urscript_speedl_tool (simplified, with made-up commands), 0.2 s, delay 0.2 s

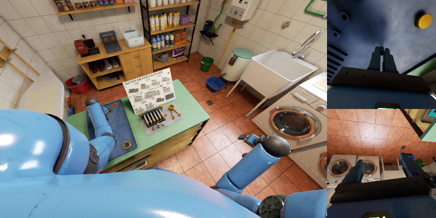R 481 611 185, 30 90 30, -70 0 71, 94. L -474 794 444, 0 100 0, 53 0 85, 12. Base. Camera 1718, 0 82 57, 100 0 0

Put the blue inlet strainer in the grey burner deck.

right: speedl(in_tool([0.000, 0.000, 0.000, 0.00, 0.00, 0.00]), a=5)
right: rq_move(0)
left: speedl(in_tool([-0.195, 0.158, -0.132, 0.00, -0.03, 0.52]), a=5)
left: rq_move(254)
set_base([0.000, 0.000, 0.00])
